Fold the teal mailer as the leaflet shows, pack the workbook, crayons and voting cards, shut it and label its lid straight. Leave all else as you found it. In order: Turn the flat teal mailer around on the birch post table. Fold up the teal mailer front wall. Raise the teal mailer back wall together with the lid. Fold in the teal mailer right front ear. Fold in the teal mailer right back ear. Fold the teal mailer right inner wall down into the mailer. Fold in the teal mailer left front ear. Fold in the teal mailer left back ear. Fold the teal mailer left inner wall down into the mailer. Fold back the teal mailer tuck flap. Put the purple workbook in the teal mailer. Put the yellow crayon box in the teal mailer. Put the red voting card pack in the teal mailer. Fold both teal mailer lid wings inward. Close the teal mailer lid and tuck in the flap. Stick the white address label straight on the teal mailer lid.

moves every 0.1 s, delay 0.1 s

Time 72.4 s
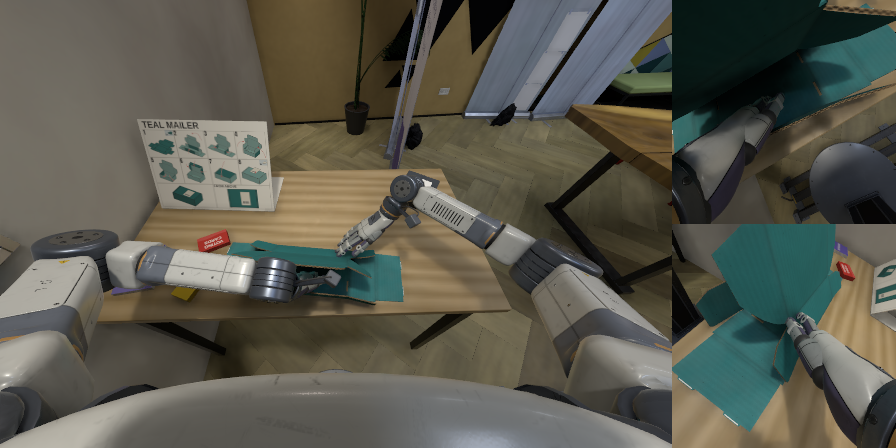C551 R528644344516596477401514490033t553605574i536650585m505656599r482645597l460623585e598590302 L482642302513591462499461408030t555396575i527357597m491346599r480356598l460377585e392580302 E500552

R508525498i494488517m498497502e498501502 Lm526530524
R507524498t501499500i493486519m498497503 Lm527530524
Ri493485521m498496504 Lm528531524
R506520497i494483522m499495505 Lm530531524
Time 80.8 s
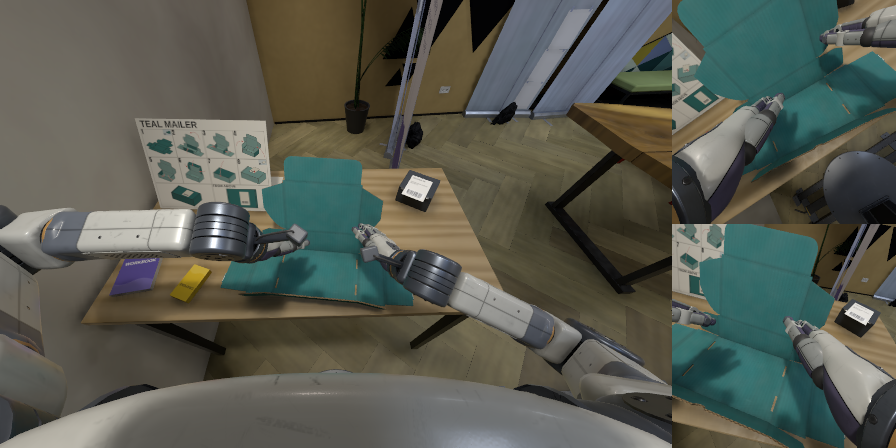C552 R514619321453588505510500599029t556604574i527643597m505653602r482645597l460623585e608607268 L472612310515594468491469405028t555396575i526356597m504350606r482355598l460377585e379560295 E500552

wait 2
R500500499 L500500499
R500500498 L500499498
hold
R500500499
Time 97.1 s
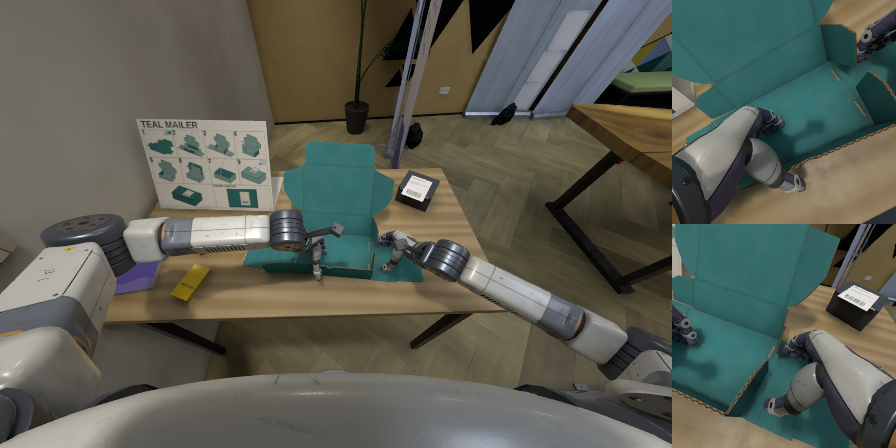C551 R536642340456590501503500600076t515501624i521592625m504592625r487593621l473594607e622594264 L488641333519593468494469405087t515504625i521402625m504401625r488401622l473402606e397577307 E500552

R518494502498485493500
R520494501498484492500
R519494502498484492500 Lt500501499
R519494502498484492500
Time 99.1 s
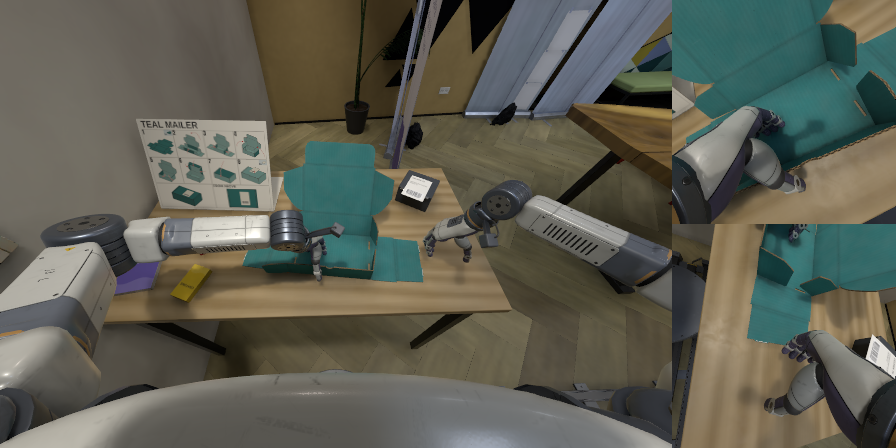C551 R580633335530593481417536543076t515501624i521592625m504592625r487593621l473594607e632569270 L488641333518593468494469405088t515504624i521402625m504401625r488401622l473402606e397577307 E500552

R520499498498483492500 Lr499499500
R520499498498484492500
R518499499498485492500
R515500499499488493500
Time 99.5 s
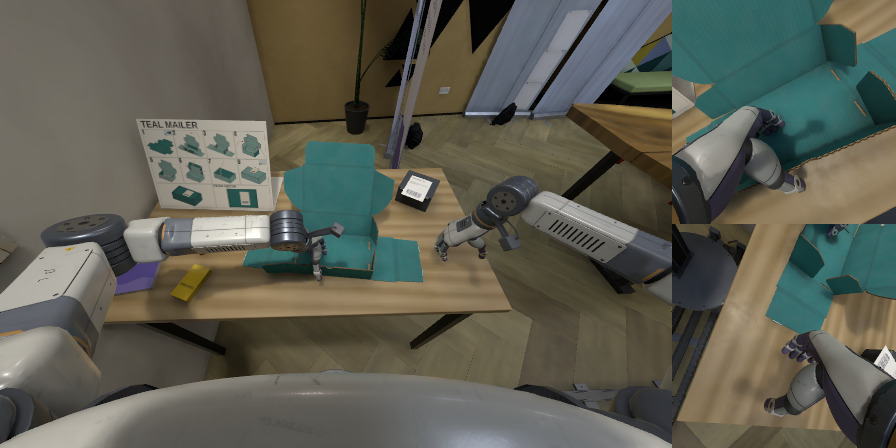C551 R590632333546588490414548519076t515501624i521592625m504592625r487593621l473594607e632567270 L488641333518593468494469405088t515504624i521402625m504401625r488401622l473402606e397577307 E500552

R510500500499491495500
R505501501 Lm499490501
R501501503
hold
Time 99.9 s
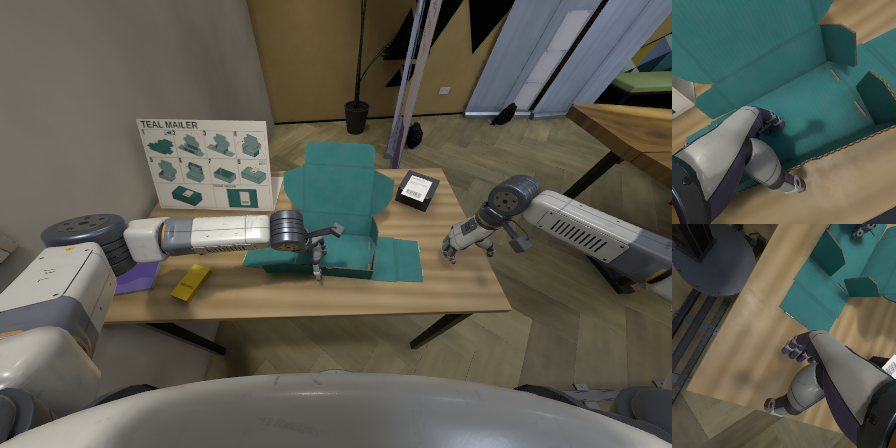C551 R593632333551586493415551512076t515501624i521592625m504592625r487593621l473594607e633567270 L488641333518593468494469405088t515504624i521402625m504401625r488401622l473402606e397577307 E500552

Lt499500500
Rt501500501i500501500
Rt519511502i501511498m500505501r500501500
Rt547536493i502523493m500522499r499511499l498503499
Rt555562476i504540480m500543490r498527494l495509495
Rt533577458i504537477m500549480r497537487l491520487
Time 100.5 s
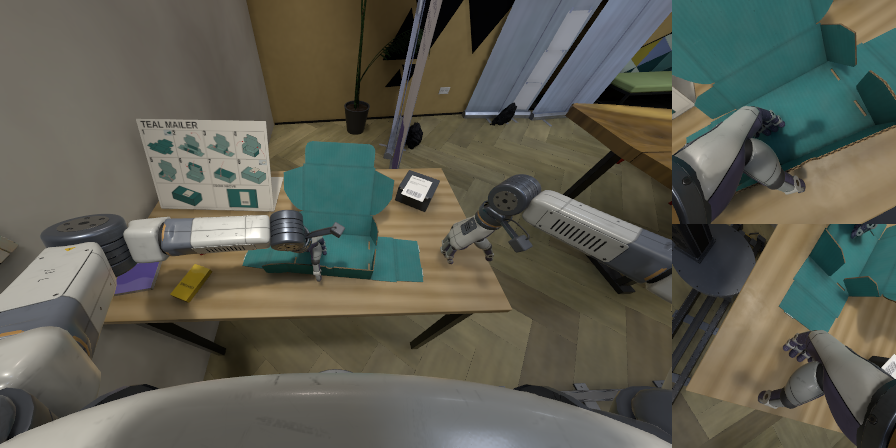C551 R593632333551586493415551512074t537513626i522604623m504600626r487596621l472595607e633567270 L488641333518593468494469405088t515505624i521402625m504401625r488401622l473402606e397577307 E500552

Rt495571455i503522484m501532483r497533483l490524481
Rt481544471i502509492m501515489l492518484 Lt500500501r499498499
Rt485517490i501506494m500507494r498510492l496510490
Rt491504499m500505495r499507493l499502497
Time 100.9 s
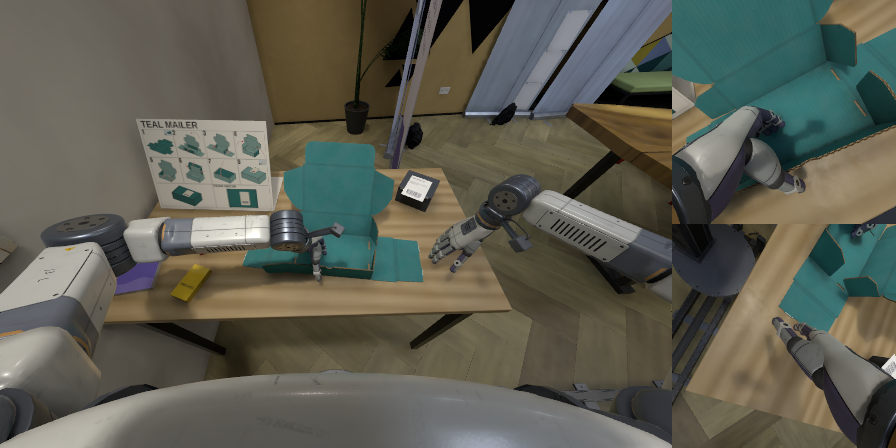C551 R593632333551586493415551512030t564599576i526639602m504648607r484637605l462619590e633567270 L488641333518593468494469405089t514505624i521402625m504401625r487401622l473402606e397577307 E500552

Rt496502500m500503496r499506494l499502497 Lt501498500
Ri500500499
R500503502m500501499 Lt501498500
R499510502l500501499 Lr500500501
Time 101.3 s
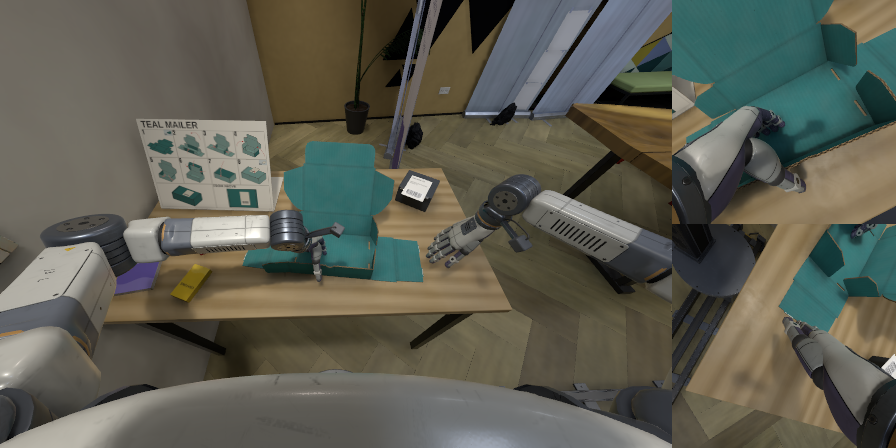C551 R593632333551586493415551512029t556604575i527643597m504653602r482645597l460622586e633567270 L488641333518593468495469405088t515504625i521402625m504401625r487400621l473402606e397577307 E500552

R497519503 Lt500500499
R496520504e497504505
R496516503 Lr500501500
R492508503 Lt500501500
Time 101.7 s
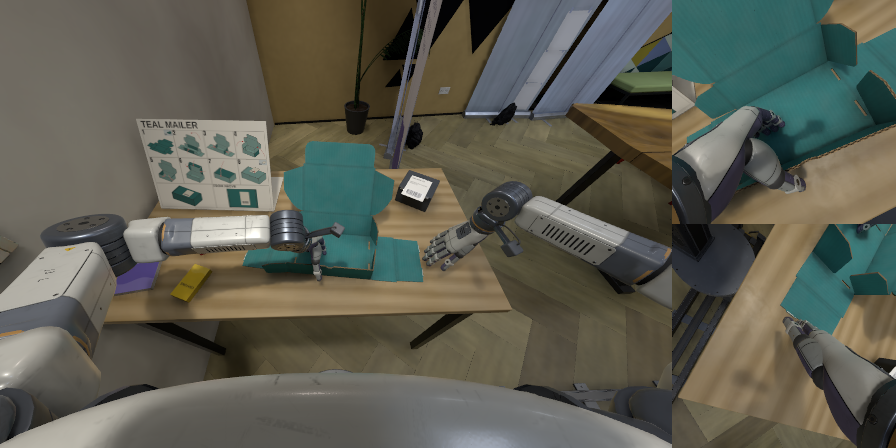C551 R592638333551586493415552512029t556604575i527643597m504653602r482645597l460623585e631568271 L488641333518593468495469405088t515504624i521402625m504402625r487401621l473402606e397577307 E500552

R487503503
R486502503 Lm498490501
R488502503m500503497 Lr501501501
R491503502m500505495
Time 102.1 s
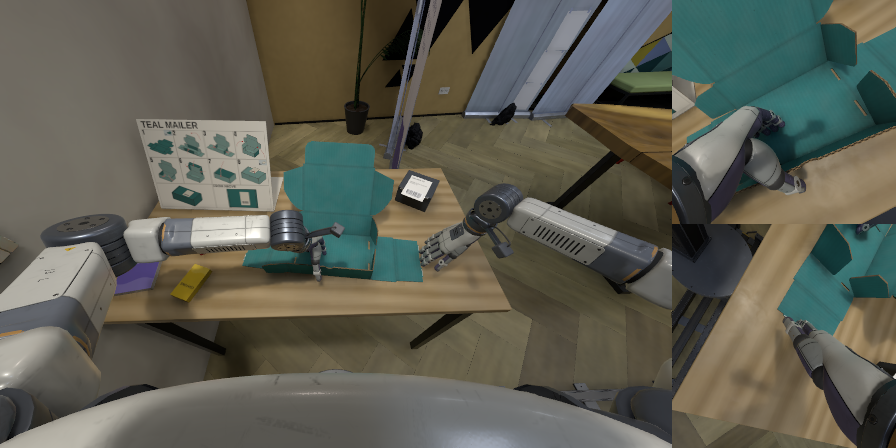C551 R588638334550586494415551513026t556604575i527643597m504646610r482645597l460623585e630570273 L488641333518593468495469405089t515505624i521402625m504401625r487401621l473402606e397577307 E500552

Rm500506494 Lm498491502
R495501502m500509491
R496498502m500511490
R496494503m501513488
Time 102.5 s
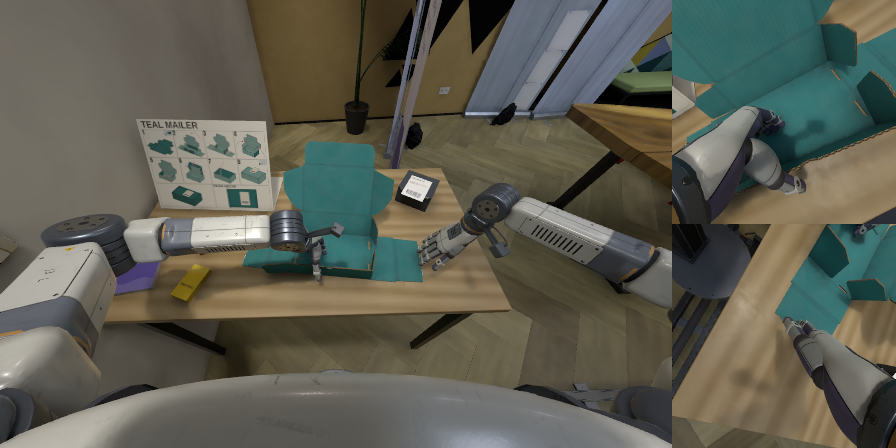C551 R587638334550586493415551513024t556604575i527643597m504642612r482645597l460623585e630570273 L488641333518593469495469405089t515505624i521402625m504401625r487401622l473402606e397577307 E500552

R495491503m501514486 Lt500499500
R494489503m501515483 Lt500499501
R494488502m501516481 Lr500499500
R493487503m501517480 Lt499498501
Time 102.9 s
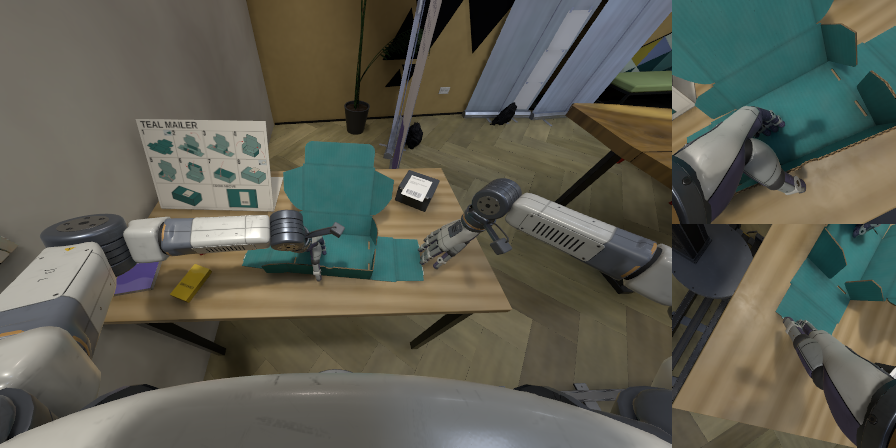C551 R587635334552585493416552512025t556604575i527643597m504645612r482645597l460623585e630569274 L488641333518593469495469405089t515505624i521402625m504402625r488402622l473402606e396577307 E500552

R491488503m501517479
R490487503m501517479
R488487503m500516479 Lt500498500
R488488503m500516479 Lm498490501
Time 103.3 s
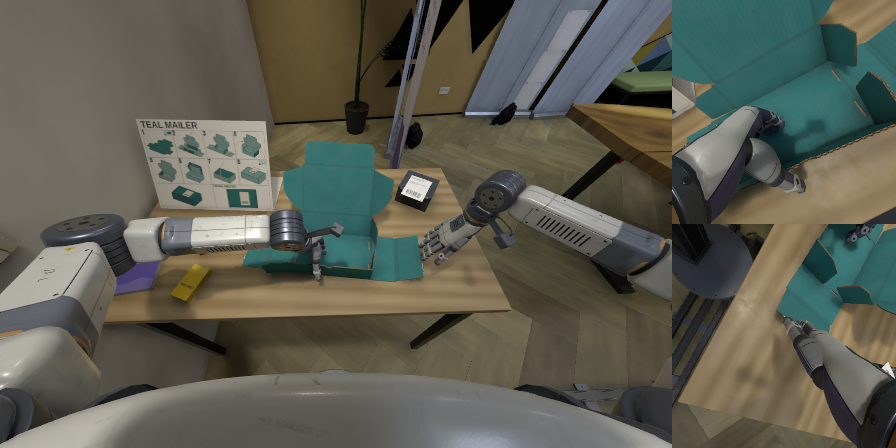C551 R585628334552585493416553513027t556604575i527643597m505648608r482645597l460623585e630567275 L488641333518593468495469405089t514505625i521402625m504401625r487401622l473402606e396577307 E500552

R487491503m500516478
R493492503m500509483 Lr501499499
R498492502m500506489 Lt501500500
R505493502m500504491
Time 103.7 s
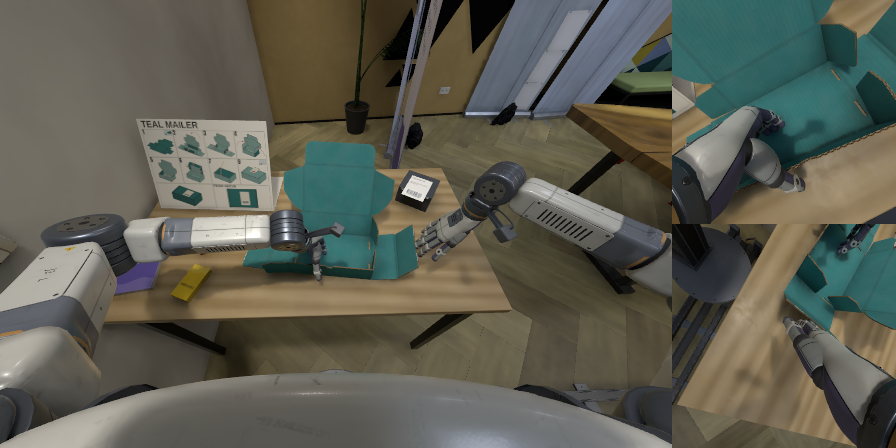C551 R582624334551586493415552512034t556604575i527643597m505662589r482645597l460623585e630567276 L488641333518593468495469405087t515504625i521402625m504402625r488402622l473402606e397577307 E500552

R511496501m500502496
R514503501500499504500m500500499 Lr499500501
R515510502501499508500m500499501
R515514502501499510500m500499501
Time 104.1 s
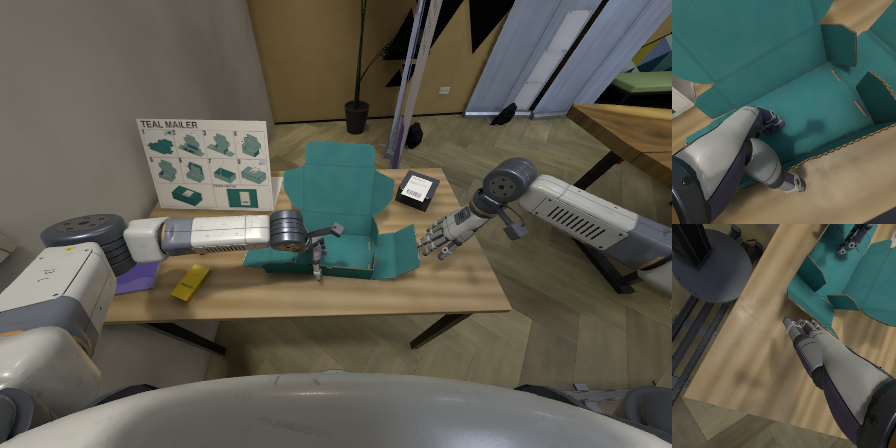C551 R586623334549587494414550511035t556604575i527643597m505664586r482645597l460623585e632565273 L488641333519593468494469405088t515504625i521402625m504402625r488400621l473402606e397577307 E500552

R515516502501499511500m500498502 Lr499501500
R513518502501499512500m500497503 Lt500501499
R512520502501499512500m500497504
R511521502501498511500m500498503 Lt500501500
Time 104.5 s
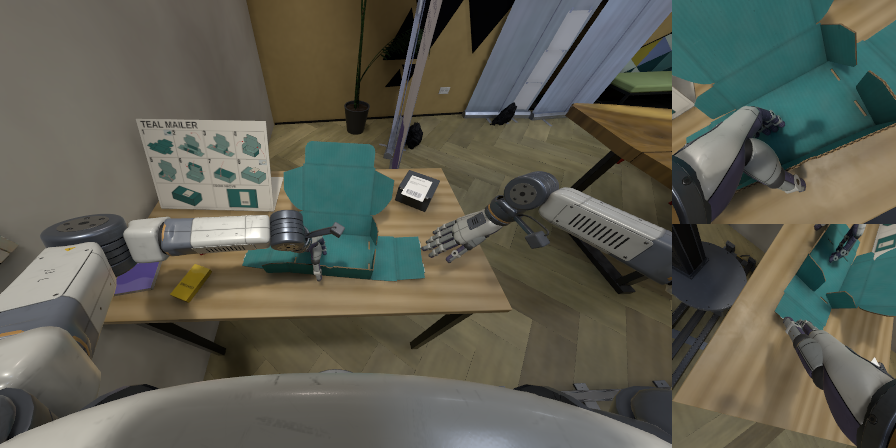C551 R592630334533594496406533511031t556604575i527643597m505657597r482645597l460623585e635564265 L488641333518593468494469405088t515504624i521402625m504402625r488401621l473402606e397577307 E500552

R511521502501498511500m500499501
R507514502501499507500
R503507502500500503500
Lt500498500
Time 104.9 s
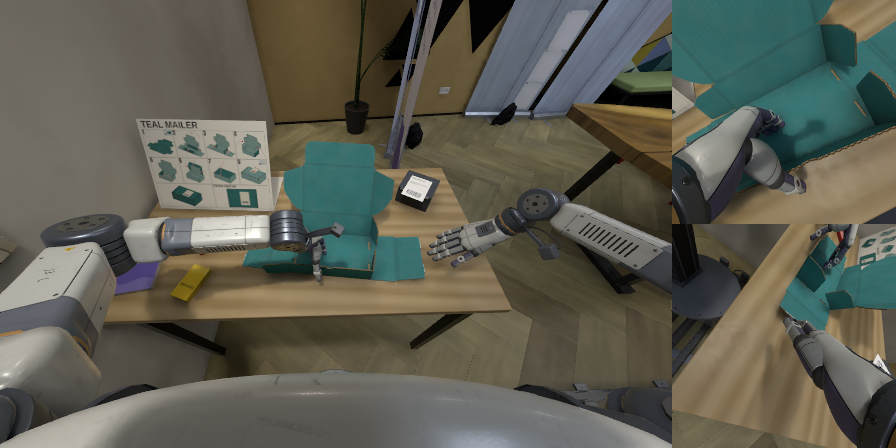C551 R595637334521598498403521510030t556604575i527643597m505654602r482645597l460623585e635565263 L488641333518593468494469405090t515506624i521402625m504402625r487401621l473402606e397577307 E500552

Rm500502498 Lr500501501
hold
Rm500502497
R500504502500500501500 Lt499499501
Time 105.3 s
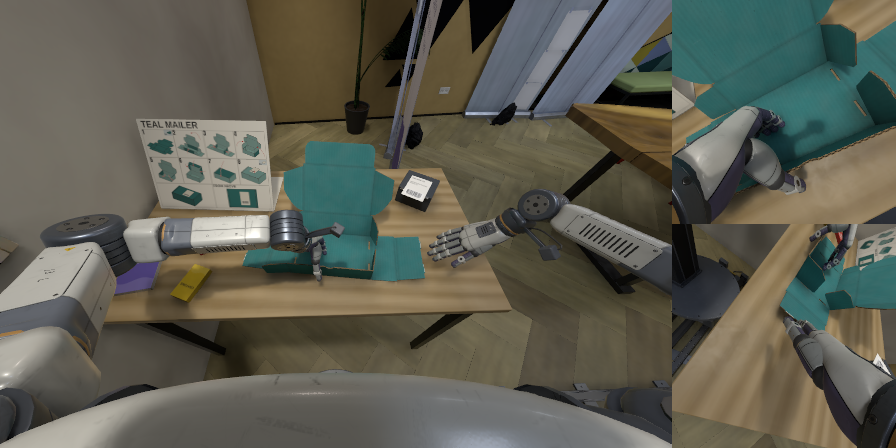C551 R595637334520598498403520509030t556604575i527643597m505654602r482645597l460623585e635565263 L488641333518593468494469405088t515505624i521402625m504402625r487401622l473402606e397577307 E500552

R501512502500500505500m500499500
R502520501500500509500m500499501 Lr500501500
R501527501501500512500
R500530502501500514500 Lt500498500
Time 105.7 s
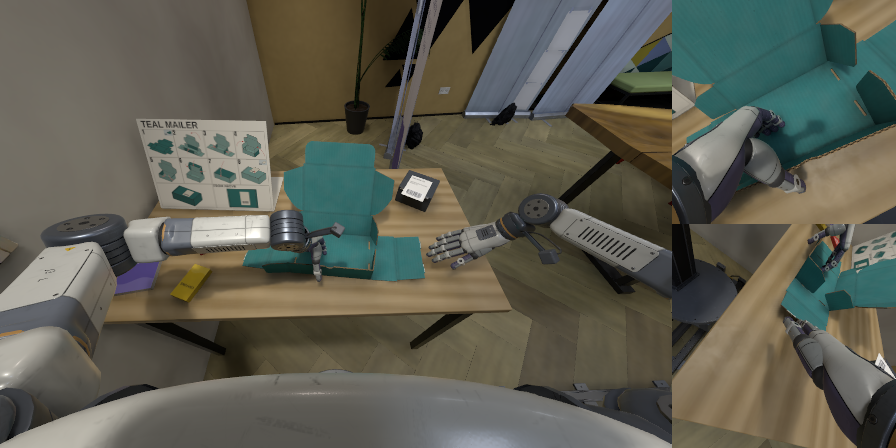C551 R595641334513599499401514510030t556604575i527643597m505654601r482645597l460623585e635567262 L488641333518593468494469405089t515505625i521402625m504401625r488401622l473402606e397577307 E500552

R497531503501501516500
R490527503501500515500
R481519503501500510500e494513504
R474511504501500506500e495509506
